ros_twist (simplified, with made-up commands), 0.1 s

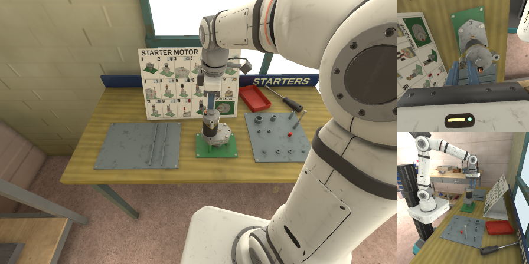R 436 227 200, 0 0 -100, -99 -13 0, 16. Camera -3 167 605, 60 14 -79, 23 -97 0

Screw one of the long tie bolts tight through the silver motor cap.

twist: {linear: {x: -0.005, y: 0.001, z: 0.002}, angular: {x: 0.03, y: 0.01, z: 2.00}}
gripper: {position: 0.016}
